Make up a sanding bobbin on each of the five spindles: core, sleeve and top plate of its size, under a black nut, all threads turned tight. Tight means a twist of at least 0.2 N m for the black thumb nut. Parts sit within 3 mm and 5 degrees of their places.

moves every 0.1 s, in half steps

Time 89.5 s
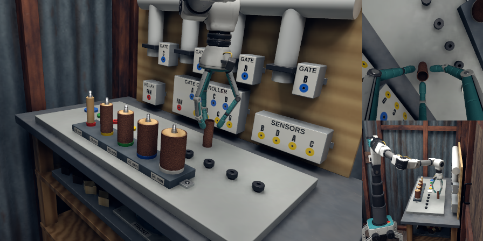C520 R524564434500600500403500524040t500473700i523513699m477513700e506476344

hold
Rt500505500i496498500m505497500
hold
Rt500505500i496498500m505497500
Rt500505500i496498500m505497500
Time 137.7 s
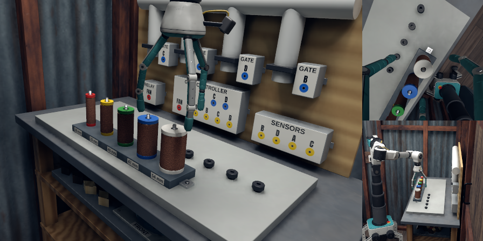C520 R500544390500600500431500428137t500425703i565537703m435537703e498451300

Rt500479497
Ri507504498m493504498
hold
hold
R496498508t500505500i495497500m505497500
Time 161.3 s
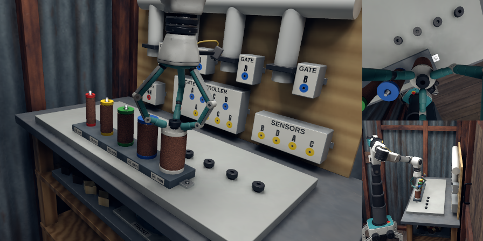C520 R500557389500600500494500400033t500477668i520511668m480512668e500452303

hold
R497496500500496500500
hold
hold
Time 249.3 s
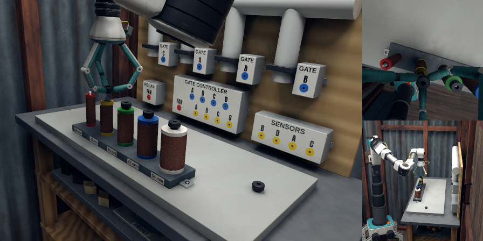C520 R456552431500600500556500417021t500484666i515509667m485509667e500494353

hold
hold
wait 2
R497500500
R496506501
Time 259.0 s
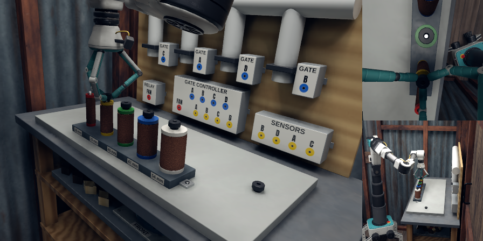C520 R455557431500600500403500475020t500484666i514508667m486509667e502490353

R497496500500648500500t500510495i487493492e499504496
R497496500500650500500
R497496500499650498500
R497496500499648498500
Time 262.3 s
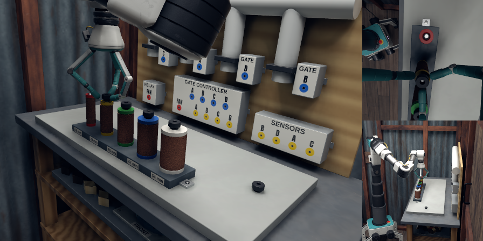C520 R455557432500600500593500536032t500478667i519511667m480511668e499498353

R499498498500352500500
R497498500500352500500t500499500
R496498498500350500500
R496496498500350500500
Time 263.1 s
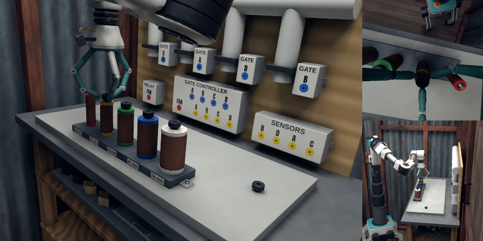C520 R455557432500600500442500582033t500477667i520511667m480511668e501493353

R498496497500350500500
R496496498502350499500
R496498498502350499500
R497498500502352499500e506478495
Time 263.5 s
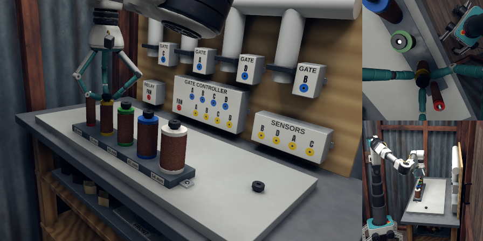C520 R455557431500600500400500510033t500477667i520511667m480511668e502491353

R499498498499352498500
R497496500500352500500
R496498498500352500500
R496498498500350500500
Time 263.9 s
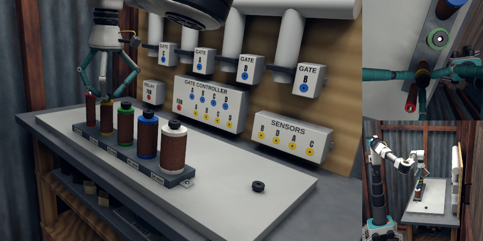C520 R455557432500600500420500440033t500477667i520511667m480511668e502488353

R498498497502350499500
R497496500502350499500
R497498500500352500500
R497498500500352500500
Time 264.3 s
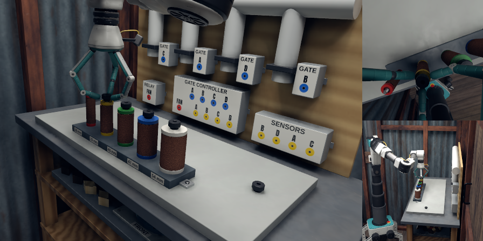C520 R455557431500600500504500400033t500477667i520511667m480511668e503487353

R497498500500378500500
R499496498500422500500
hold
hold
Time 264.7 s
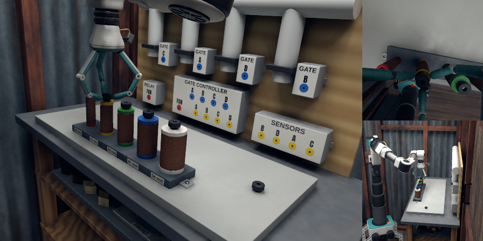C520 R455557431500600500546500411033t500477667i520511667m480511668e503486353

hold
R497498500
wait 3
R496500498
hold
hold
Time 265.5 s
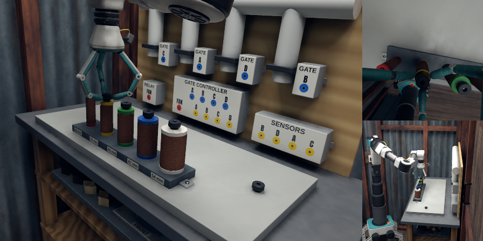C520 R455557431500600500546500411033t500477667i520511667m480511668e503486353

R497498500
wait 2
Rt500505500i496498500m505498500
R497496500502502499500
R497496500502504499500t500505500i496498500m505498500
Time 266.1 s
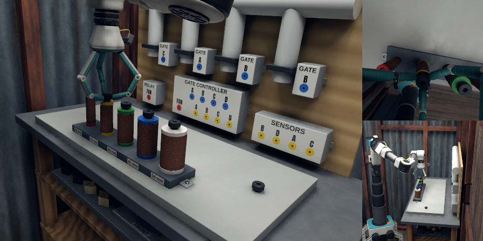C520 R455557432500600500546500411025t500481667i517509667m484510668e503486354

R497496500500512500500t500505500i496498500m500500499
R499498498500528500500t500505500i496498500m500500499
R499498498500552500500t500501499i498499499m503498498
R498498497500586500500t500504496i494497496m509494496
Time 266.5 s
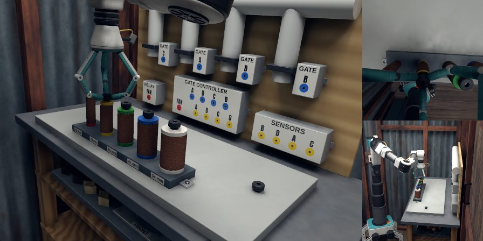C520 R455557432500600500529500404022t500483668i515508668m484510668e503486353

R498498497500616500500t500507495i491495494m512493494
R496498498500638500500i491496495m510494495e501502494
R497498500500646500500
R497498500500648500500t500508496i490495495m510493495
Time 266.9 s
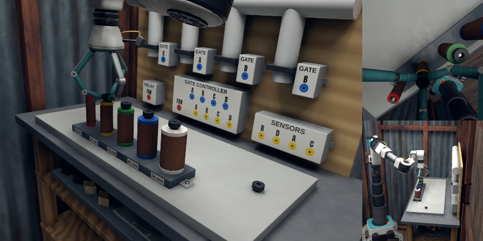C520 R455557432500600500454500411020t500484667i515508667m486509667e503487353

R497498500500648500500t500509495i489494494m512493494
R497498500500648500500t500510494i487493493m513492493
R497496500500648500500
R497496500500648500500
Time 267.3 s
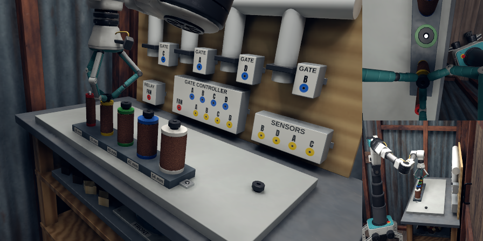C520 R455557431500600500403500475020t500484666i515508667m486509667e502489353

R497496500500648500500
R497496500500648500500
R497496500500648500500
R497498500500648500500
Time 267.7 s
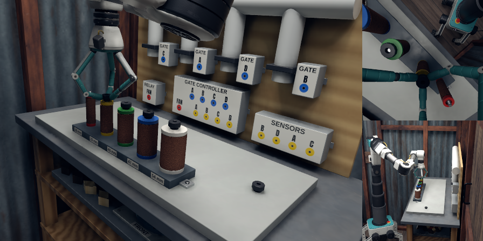C520 R455557431500600500417500556020t500484666i515508667m486509667e501492353

R497498500500648500500e498506497
R497496500500648500500
R497496500500648500500
R497498500500648500500
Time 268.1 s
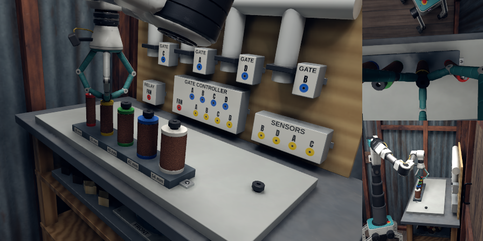C520 R455557431500600500488500599020t500484666i515508667m486508667e501494353

R497498500500648500500
R497498500498650501500
R497496500498650501500
R497496500498648501500
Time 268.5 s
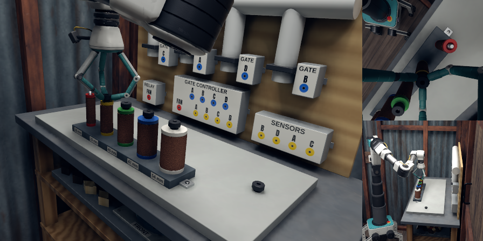C520 R455557431499600500567500574020t500484666i515508667m486508667e500497352

R497498500500648500500
R497498500500648500500
R497498500500648500500e495512494
R497496500498648501500
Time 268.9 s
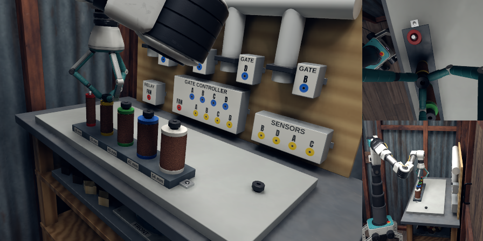C520 R455557432499600501600501499020t500484666i514508667m486508667e498500352

R499496498498640501500
R497496500500602500500
R497498500500556500500
Rt500508496i489495494m511494494
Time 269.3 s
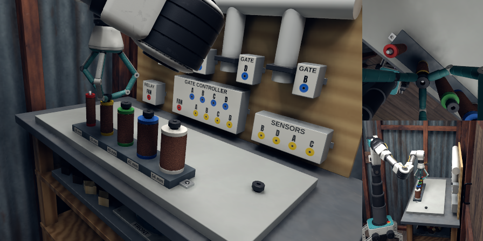C520 R455557432499600501585501447020t500484666i514508667m486508667e497503352

Rt500506497i491496495m509495495
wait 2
Rt500503499i495498498m505497498
R499496498500494500500t500501500i500500501m501500500
R499496498500476500500t500499500i501500500m499500500
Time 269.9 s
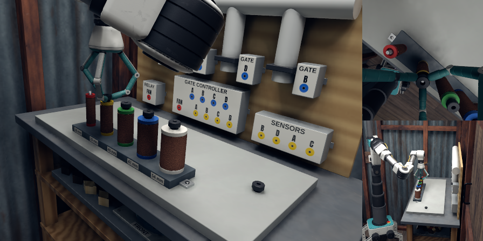C520 R455557432499600500585501448022t500483667i515509667m485509668e497503352

R499498498499452498500t500498500i501501500m499501500
R499498498499418498500t500498499i502501499m499501499
R496498498500390500500t500498500i503501500m498502500
R496498498500370500500t500496500i503502500m497502500
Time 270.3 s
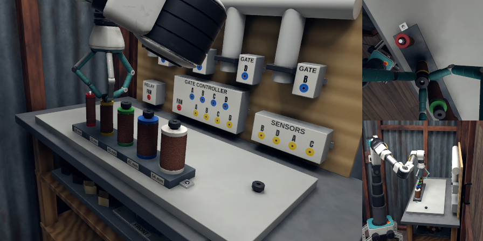C520 R455557432500600500600500493027t500480667i517510667m482510667e498501352

R496498498500362500500t500497499
R497498500500358500500t500498500i502501500
R497498500500358500500
R497496500500358500500t500500501
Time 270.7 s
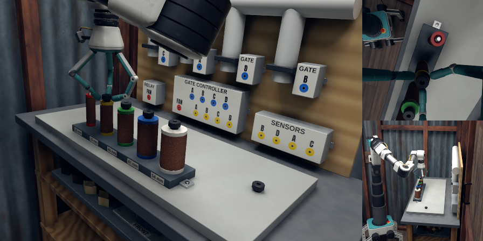C520 R455557432500600499574500567032t500477667i520511667m480511668e499498353

R496498498500358500500
R497496500500358500500
R496498498500358500500
R497496500500358500500
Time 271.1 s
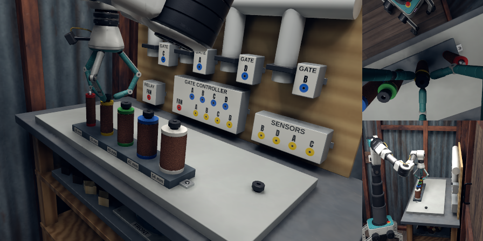C520 R455557432500600500502500600033t500478667i520511667m480511668e500496353

R496498498500358500500
R499498498500358500500e509476496
R499498498500358500500
R499496498500358500500
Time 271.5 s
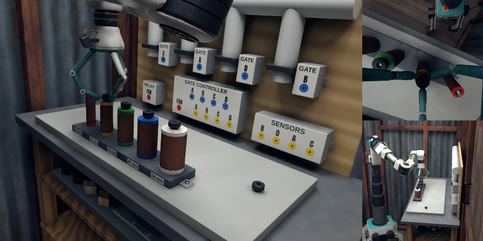C520 R455557432500600500429500570033t500478667i520511667m480511668e501492353

R497498500500358500500
R496498498500358500500
R496498498500366500500
R496496498502404499500
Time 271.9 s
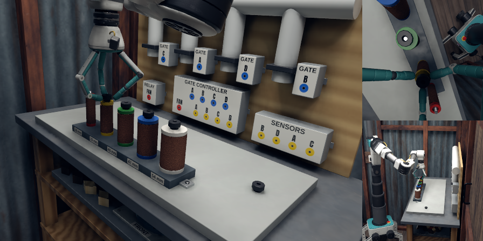C520 R455557432500600500400500499033t500478667i520511667m480511668e502490353

R496498498502446499500
hold
R497498500500496500500
hold
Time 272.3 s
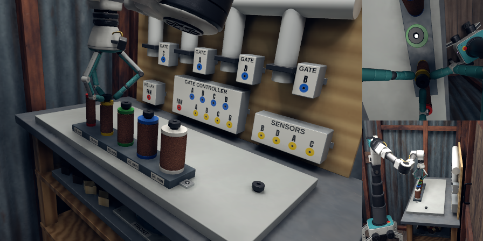C520 R455557432500600500401500484033t500478667i520511667m480511668e502490353

hold
R499496498t500504501i496498501m504497500
R499494498500502500500
R499494498500506500500t500505500i496498500m504497500
R499494498500510500500t500505500i495497500m505498500
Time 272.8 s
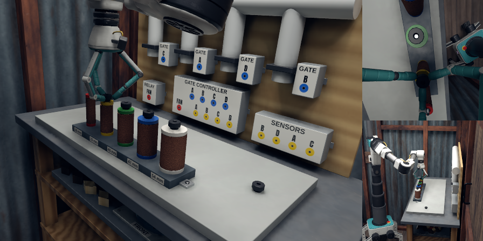C520 R455557432500600500401500485024t500482668i516509668m484509668e502490353

R497496500500528500500t500504497i495497497m505497497
R496496498500548500500t500512492i485492490m514492490
R496496498500582500500t500519486i477487483m523486483
R496496498500610500500t500520487i475487483m523486483
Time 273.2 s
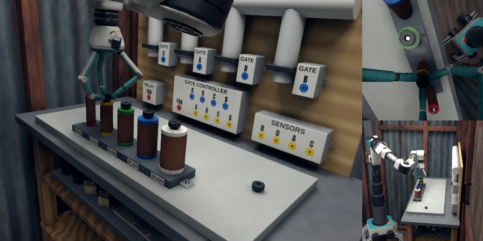C520 R455557432500600500400500509020t500485666i515508667m486509667e502491353

R496494498500630500500i475487483m523485483
R496494498499638498500t500518488
R497494500499640498500e499504498
R497494500499640498500
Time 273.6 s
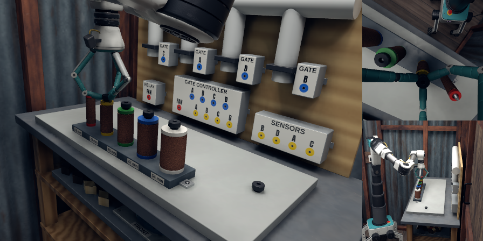C520 R455557431500600499434500575020t500485665i515508667m486509666e501493353

R497494500500640500500
R497494500500640500500
R497494500500642500500
R500494500499640498500
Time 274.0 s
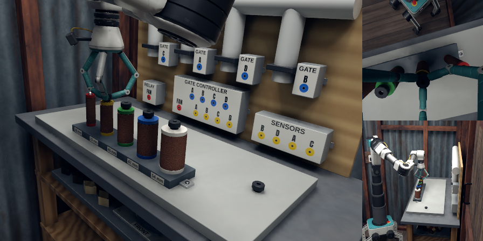C520 R455557431499600500508500600020t500485665i515508667m486509666e501494352

R500494500499632498500
R502494499499620498500t500518489i474488483
R502494499500608500500
R500494497500600500500
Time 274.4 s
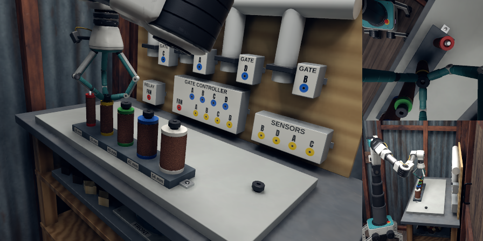C520 R455557431500600500571500570020t500485665i515507667m486509666e500497352

R502494496498592501500
R502494496498588501500
R502494496498584501500i473489482m522484483
R501494494500580500500
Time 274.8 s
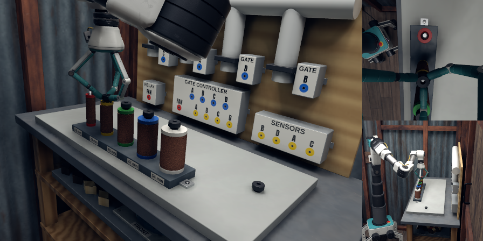C520 R455557431500600500595500532020t500485666i517506667m487510666e499499352

R501494494500576500500i471491482
R501494494500574500500e501498492
R499494496498574501500
R499494496498574501500i470493482m520481483
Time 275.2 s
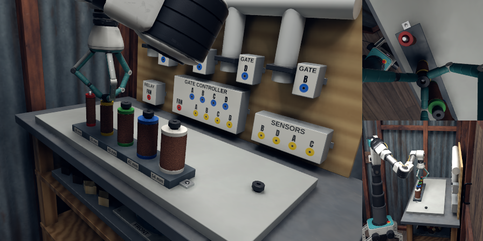C520 R455557431500600500599500484021t500485666i519504667m489512666e498500351

R499494496498572501500i468495481m518479483
R500494497500566500500
R500494497500548500500i467497481m517478483
hold
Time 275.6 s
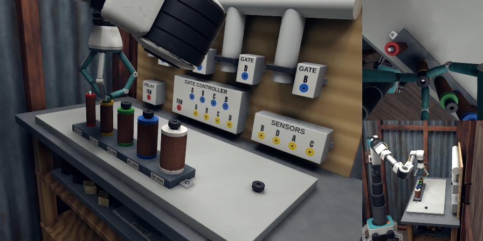C520 R455557431500600500588500453021t500485666i519503667m489512666e498502352

Ri467500481m518476483
hold
Ri467501480m518474482
hold
R500492493t500509495i482499491m511489492
Rt500501500i500500501m501500500
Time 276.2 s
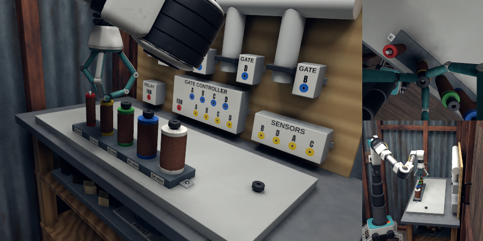C520 R455557431500600500584500446021t500484666i518502667m489513667e497502352

R501486492501498502500t500499500i501500500m500500501
R504476492501492502500t500499500i501501500m498501500
R518466487500476500500t500499499i501502499m497501500
R535456477500454500500t500499499i502502500m497502500
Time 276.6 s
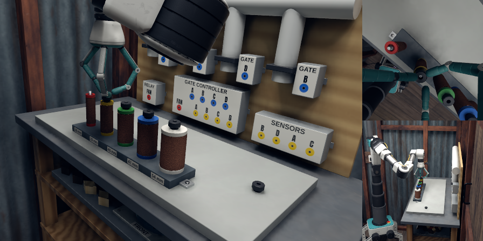C520 R457554430500600500588500452025t500482666i520503667m487514667e498500351

R562458462500428500500t500493500i505506500m492502500
R586464449500406500500t500494501i503508500m492500500
R604476439500392500500t500495501i501507500m493499500
R613488434500386500500t500498501i499504500m497498500
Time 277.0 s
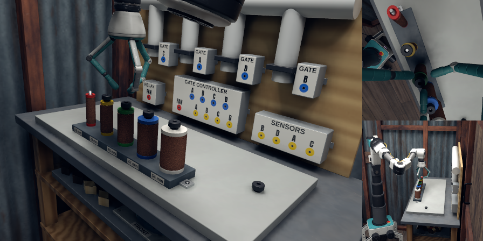C520 R471549422500600500600500503038t500475667i523511667m479514667e504487339

R615500433500384500500i499502500
R615508433500384500500
R613514434499382498500
R615518433499382498500
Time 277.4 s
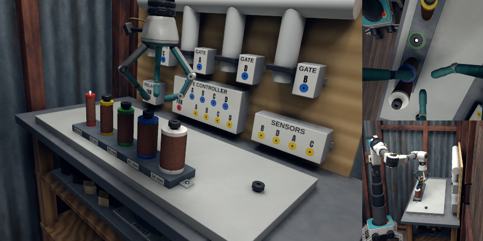C520 R491550411499600500577501564038t500475667i522512668m478513667e506467322

R613522434499382498500
R614524436500384500500
R613530434502384499500
R614532436502382499500
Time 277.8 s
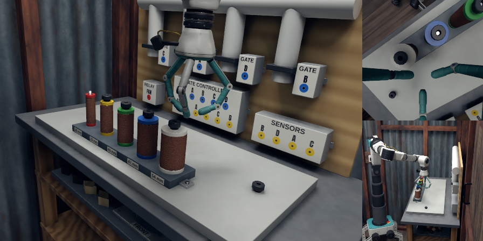C520 R508554402499600499529501596038t500475667i522512668m478513667e504452314

R611538435502382499500e490466480
R610540437499382498500
R608546438500382497500
R605552437500382497500
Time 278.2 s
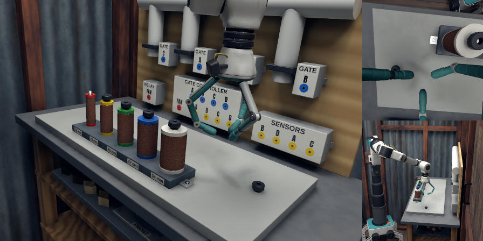C520 R527562391499600500463500593038t500475667i522512668m478513667e502448312

R596556442500382497500
R584558448499384498500
R564556463499394498500
R541550475499410498500
